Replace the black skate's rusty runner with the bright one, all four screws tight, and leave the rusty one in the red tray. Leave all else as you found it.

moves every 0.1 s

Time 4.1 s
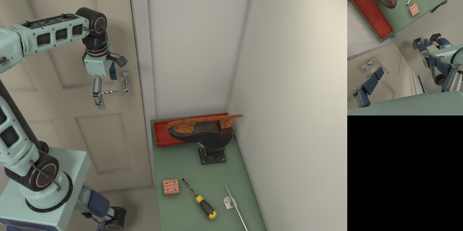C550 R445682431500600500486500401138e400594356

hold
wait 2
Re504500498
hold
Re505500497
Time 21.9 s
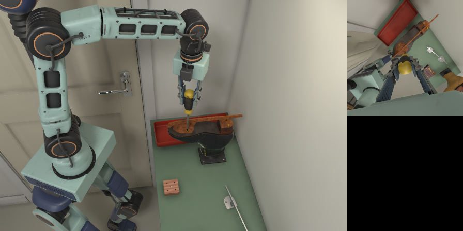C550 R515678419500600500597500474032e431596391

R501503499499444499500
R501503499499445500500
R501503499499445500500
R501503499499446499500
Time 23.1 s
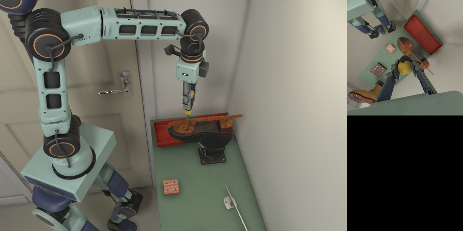C550 R516678419500600501539499592032e432596391

R500498500500517500500
R500498499500532500500
R500500500500543500500
R500500500500551500500
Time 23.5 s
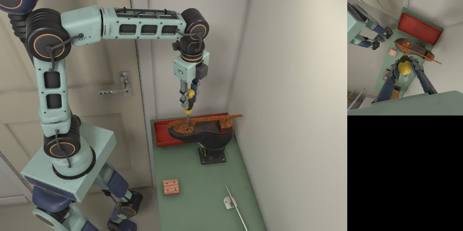C550 R516677419500600500575499567032e432596391

R499500500500553500500
R499500500500555500500
R499500500500555500500
R500499500500554500500e499500504
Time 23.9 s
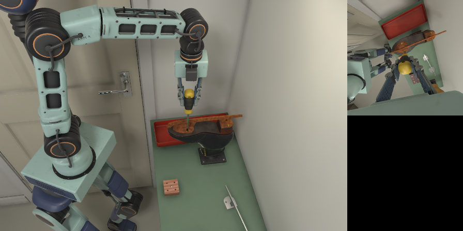C550 R515677419501600500600499491032e431596391

R500500500500554500500
R499500501500555500500
R500500500500554500500
R500500500500555500500
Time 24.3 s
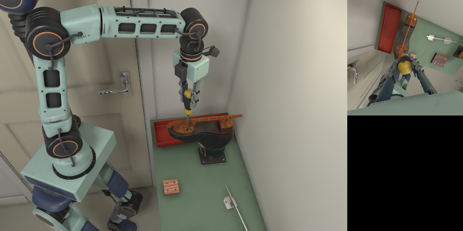C550 R515677419500600499560499420032e431596392

R500500500500554500500
R500500500500555500500
R500500500501554500500
R500500501500554500500
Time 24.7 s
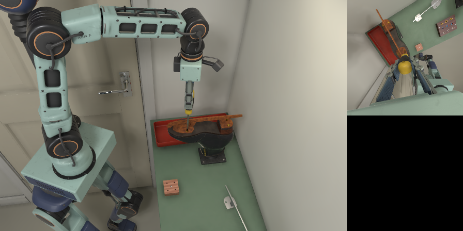C550 R515677419500600500482500402032e431596392

R500500501500554500500
R500500500500555500500
R500500500500555500500
R501500500500554500500
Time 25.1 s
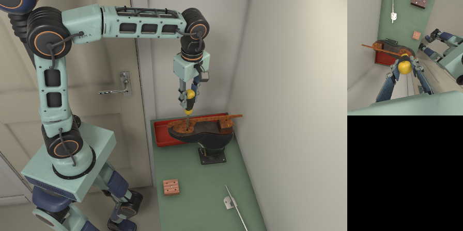C550 R515677419499600500415499447032e432596393

R501500500500555500500
R500500500500553500500
R500500500500546500500
R500500500500538500500
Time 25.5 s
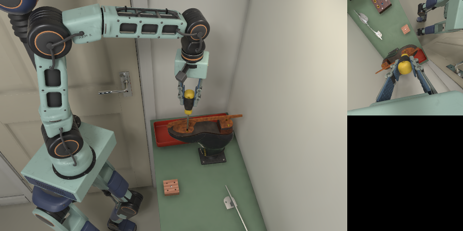C550 R516677419499600500403499523032e432596393

R500502500500522500500
R500504500500505500500
R500503500500485500500
R500503500500467500500e499500503
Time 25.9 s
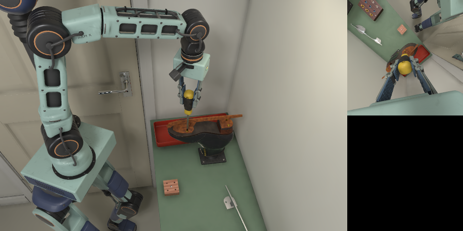C550 R516678419500600500405499532032e432596393

R500503500500455500500
R500503501499448500500
R500503500500445500500
R500503499500444500500
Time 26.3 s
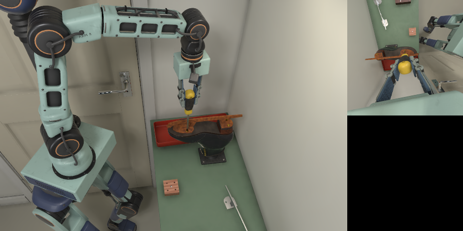C550 R515678419499600500408499460032e432596394

R500503500500444500500
R500503500500445500500
R500503500500444500500
R500503500500445500500
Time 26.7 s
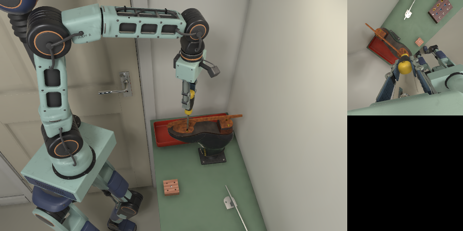C550 R515678419500600500468499405032e431596393

R500503500500444500500
R500503500500444500500
R500503499500445500500
R501503500500445500500
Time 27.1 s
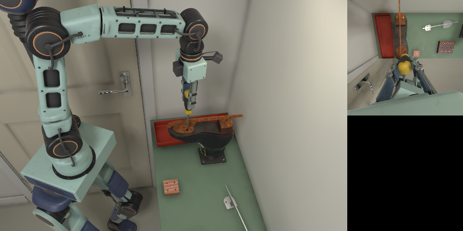C550 R515678419500600499548499412032e431596392

R501503500500444500500
R501503500500445500500
R500503500500445500500
R500503500500444500500
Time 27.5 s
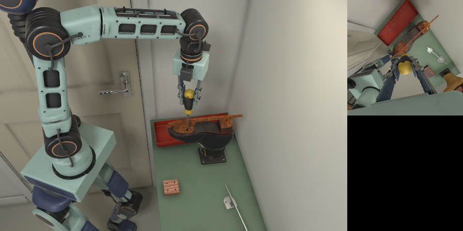C550 R515678419501600500597499476032e431596392

R501502500500444500500
R501502500500444500500
R500502500500444500500
R500502501499446500500
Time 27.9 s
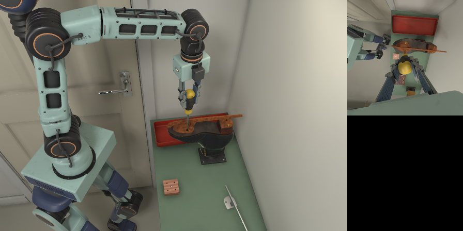C550 R516677419500600501583499556032e431596391

R500502501499452500500
R501502500500459500500
R500502499500476500500
R500502500500491500500
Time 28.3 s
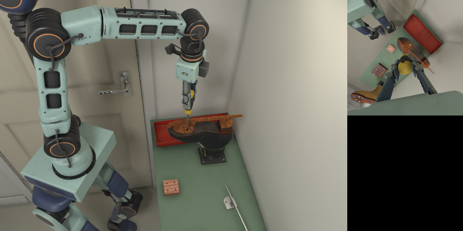C550 R516677419500600501540499592032e432596391

hold
hold
R500500500500500500500
R500498500500504500500
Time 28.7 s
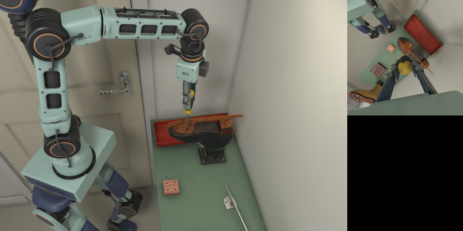C550 R516677419500600501540499592032e432596391

R500498500500517500500
R500499500500531500500
R500500500500543500500
R500500499500550500500
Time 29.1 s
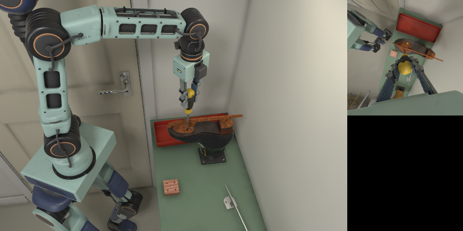C550 R516677419501600500580499560032e431596391

R500500499500554500500
R499500500500555500500
R499500500500554500500
R499500500500555500500
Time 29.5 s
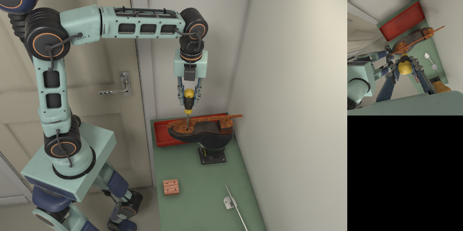C550 R515677419501600500598499480032e431596391

R500499500500554500500
R500499500500554500500
R500500501500553500500
R500500501501553500500e499501505
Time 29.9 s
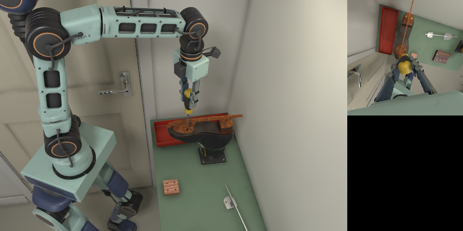C550 R515677419500600499552499415032e431596391

R500500500501555500500
R499500501500554500500
R500500500500554500500
R500500500500554500500
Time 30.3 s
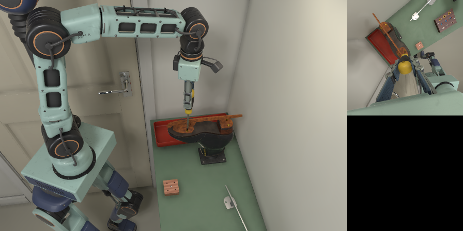C550 R515677419500600499472499404032e431596393

R500500500500554500500
R501500500500555500500
R501500500500554500500
R500500501500555500500
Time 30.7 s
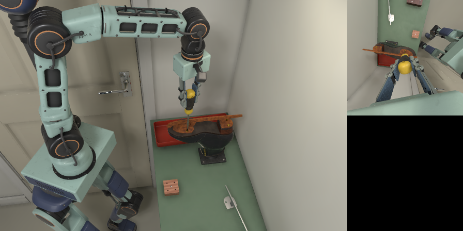C550 R516677419499600500410499455032e431596393

R500500501500555500500
R500500500500554500500
R501500500500548500500
R500500500500539500500
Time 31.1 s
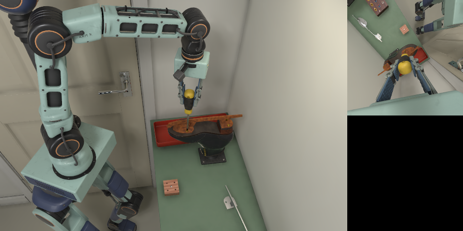C550 R516677419499600500404499530032e432596394

R500502500500522499500
R500504500500505499500
R500503500500484500500
R501503500500467500500
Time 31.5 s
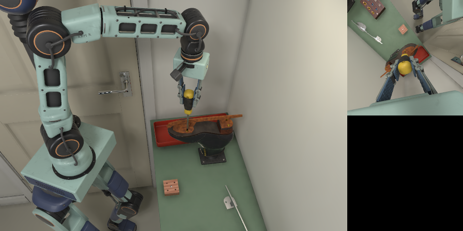C550 R515677419500600500403500525032e431596393

R500503500500456500500
R500503500500448500500
R500503500500445500500
R500503500500445500500
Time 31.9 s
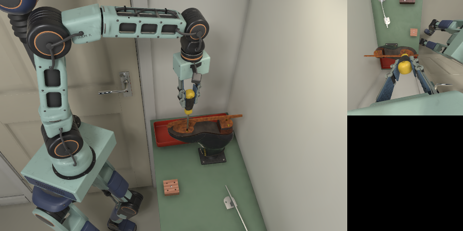C550 R515677419500600500413500451032e431596393

R500503500500443500500
R500503500500444500500
R500503500500444500500
R500503499500444500500
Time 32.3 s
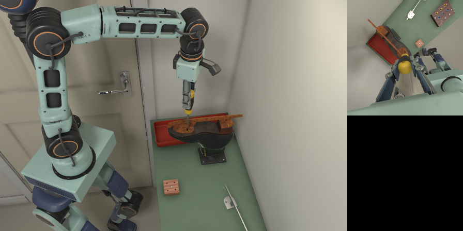C550 R515677419500600499476499403032e431596392

R501503499500443500500
R501503500500443500500
R501503500500444500500
R501503500500445500500
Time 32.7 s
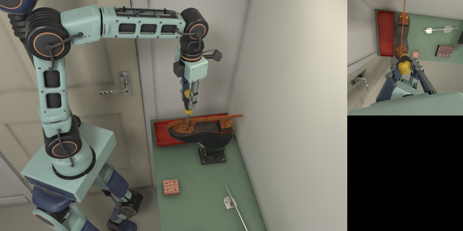C550 R515677419500600500557500418032e431596392

R500503500500444500500
R500503500500444500500
R501503500500445500500
R501503500500445500500
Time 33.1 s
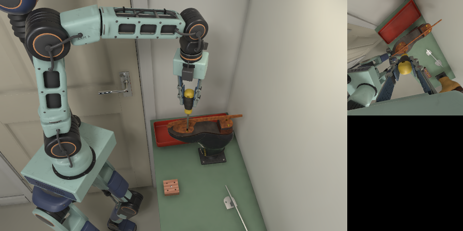C550 R515677419500600500599500486032e431596391

R501502500500444500500
R500502500500444500500
R500502500500445500500
R500502501500445500500
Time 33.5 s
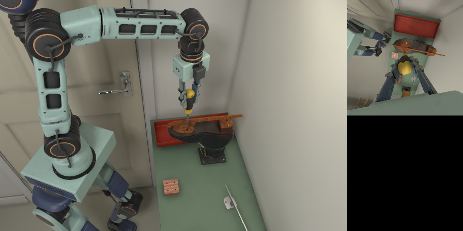C550 R516677419501600501577499563032e431596391

R501502501500451500500
R500502501500459500500
R500502500500477500500
R500502500500491500500
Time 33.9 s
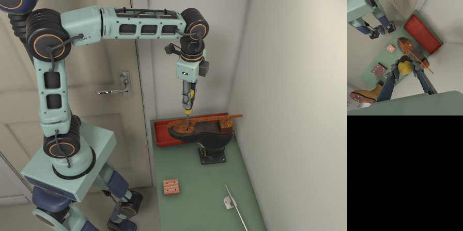C550 R516677419500600501539499592032e432596391

hold
hold
R500500500500500500500
R500498500500504500500
R500498500500517500500
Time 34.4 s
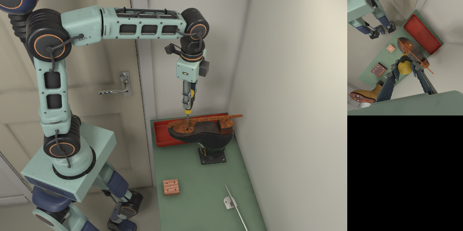C550 R516677419500600501541499591032e432596390

R500499500500531500500
R500500500500543500500
R500500499500551500500
R499500499500555500500
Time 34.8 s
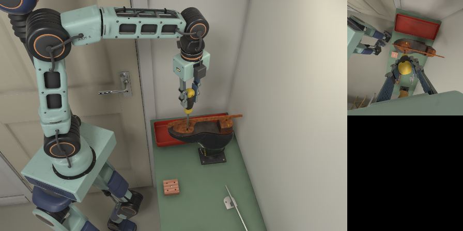C550 R516677419500600500586499551032e431596391

R499500500500554500500
R499499500500555500500e499500505
R500499500500555500500
R500500501500554500500
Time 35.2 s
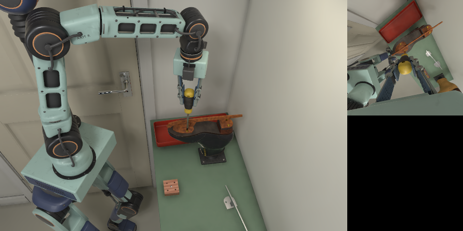C550 R515677419501600500596499470032e431596392

R500500500500554500500
R500500500500555500500
R500500500500555500500
R500500500500555500500
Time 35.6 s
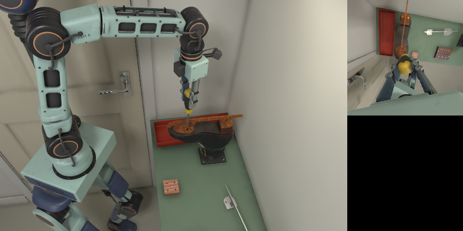C550 R515677419500600499543499410032e431596392

R500500501501555500500
R499500501500554500500
R500500500500554500500
R500500500500555500500
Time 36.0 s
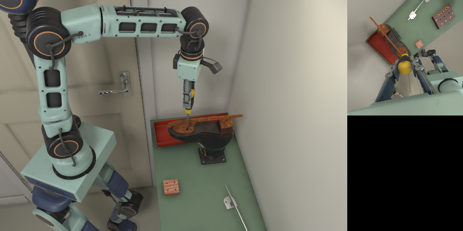C550 R515677419500600499462499407032e431596393

R500500500500555500500
R500500500500555500500
R501500501500555500500
R501500500500554500500
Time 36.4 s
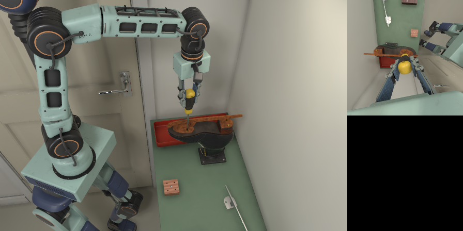C550 R515677419499600500406499466032e432596393

R500500500500553500500
R500500500500547499500
R500500500500538500500
R500502500500522500500
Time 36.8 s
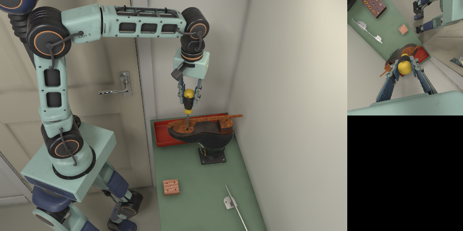C550 R516677419500600500406500535032e431596393

R500504500500505500500
R500503500500484500500
R500503500500468500500
R500503500500456500500
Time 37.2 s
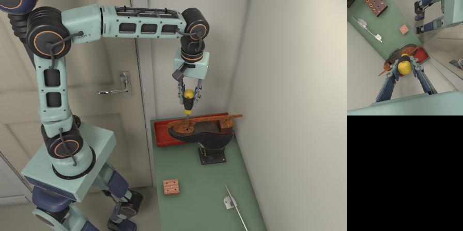C550 R515677419500600500402500518032e431596393

R500503500500448500500
R500503500500445500500
R500503500500445500500
R500503500500444500500
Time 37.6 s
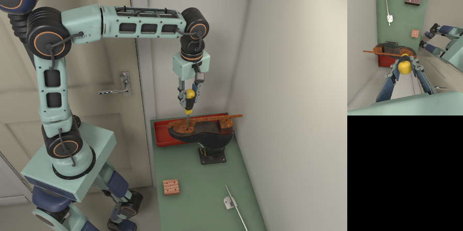C550 R515677419500600500419500442032e432596392

R500503500500445500500
R500503500500444500500
R500503500500444500500
R500503500500444500500
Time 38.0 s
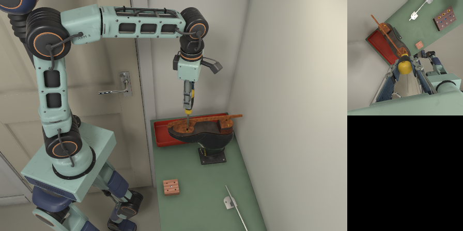C550 R515677419500600499488499401032e431596392

R501503500500444500500
R501503500500444500500
R501503500500445500500
R500503500500444500500
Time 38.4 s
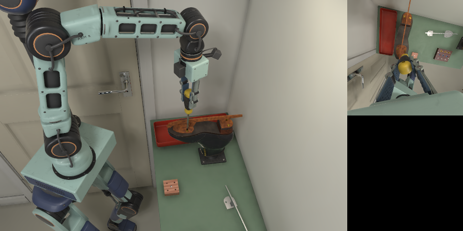C550 R515677419500600500565500424032e431596391

R501502500500444500500
R501502500500443500500
R501502500500443500500
R500502500500444500500
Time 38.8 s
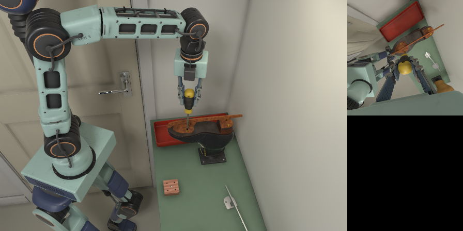C550 R516677419500600500600500497032e432596391

R500502500500445500500
R500502500500444500500
R501502501500444500500e500500503
R501502500500451500500
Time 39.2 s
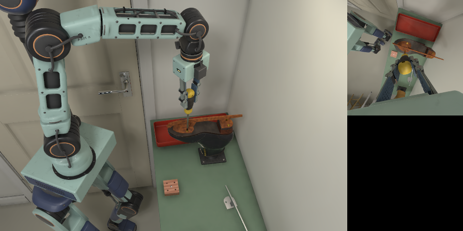C550 R516677419500600501570499572032e432596391

R500502501499460500500
R500502500500476500500
R500502500500492500500
hold
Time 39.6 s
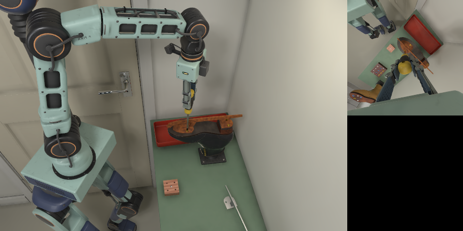C550 R516677419500600501539499592032e432596391

hold
R500500500
R500497500500504500500
R500497500500519500500
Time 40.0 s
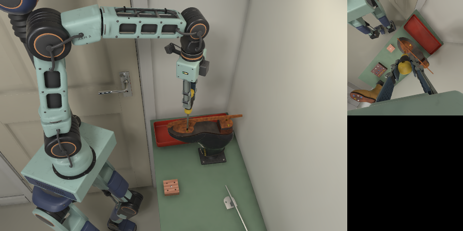C550 R516677419500600500541500591032e431596391

R500498499500536500500
R500500499500547500500
R499500500500552500500
R499500500500554500500
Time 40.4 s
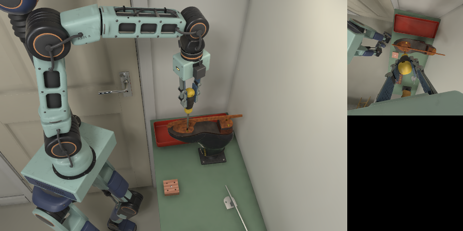C550 R516676419500600500589500546032e431596391

R500500500500554500500
R500500500500554500500
R500500500500554500500
R499500500500555500500
